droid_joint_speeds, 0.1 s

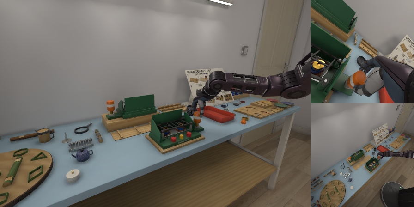R joints 20 39 -28 96 10 -79 64, 509 -298 88, 0 1 -100, 80 -60 0, 35, tips 12 16 105, 21 63 105, 5 63 105, -8 33 49, -18 32 45. Torso joints 753. Base. Camera 271 390 355, 56 -77 -29, -81 -58 -1

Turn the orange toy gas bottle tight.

[-0.06, 0.65, -0.27, 0.10, 0.91, 1.14, -0.99, 0.49, 0.000, 0.000, 0.000, 0.000, 0.000, 0.000, 0.000, 0.000, 0.000, 0.000, 0.000, 0.000, 0.000, 0.000, 0.000, -0.001, 0.000, 0.000, 0.00]
